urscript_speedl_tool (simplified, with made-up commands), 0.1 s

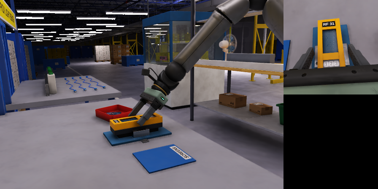R -28 250 791, -67 69 -28, -39 0 92, 80. Camera 1161, -1 20 98, 100 4 0

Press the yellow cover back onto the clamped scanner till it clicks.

speedl(in_tool([0.000, 0.000, 0.000, 0.00, 0.00, 0.00]), a=5)
rq_move(70)
